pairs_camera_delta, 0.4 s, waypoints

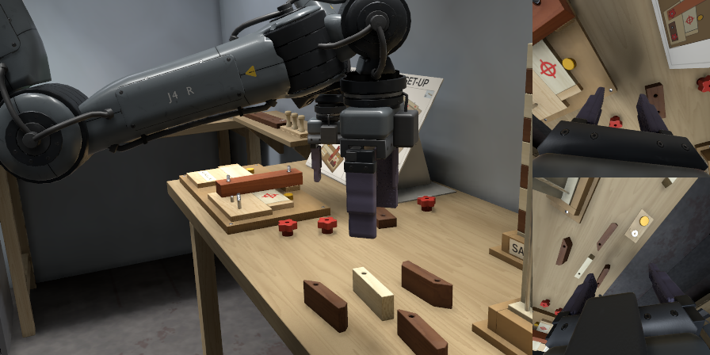R 124 38 671, 6 96 27, -41 27 -87, 94. L 143 -4 1251, 6 96 26, 96 2 -28, 58. Base. Camera 1222, -6 -96 -27

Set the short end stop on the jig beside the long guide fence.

R: position x=+0 y=+0 z=+0 | L: position x=+83 y=+33 z=-52 rotation rx=-1.4 ry=-25.2 rz=-7.1 | base forward=+0 left=+0 turn_left=+0.0
